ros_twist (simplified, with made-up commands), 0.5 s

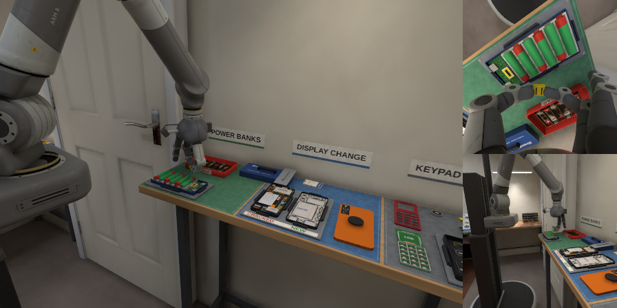R 474 -109 52, 3 7 -100, 41 91 7, 15, tips 0 -22 157, 30 99 175, 0 16 160, -30 107 171. Base. Camera -101 -705 406, 75 56 -35, 61 -79 2

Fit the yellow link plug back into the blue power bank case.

twist: {linear: {x: -0.063, y: -0.069, z: 0.000}, angular: {x: 0.00, y: 0.00, z: -1.34}}
gripper: {position: 0.000}
thumb: {thumb_x: 0.000, thumb_y: 0.000, thumb_z: 0.000}
index: {index_x: 0.000, index_y: 0.000, index_z: 0.000}
middle: {middle_x: 0.000, middle_y: 0.000, middle_z: 0.000}
ring: {ring_x: 0.000, ring_y: 0.000, ring_z: 0.000}
cmd_vel: {linear: {x: 0.000, y: 0.000}, angular: {z: 0.000}}
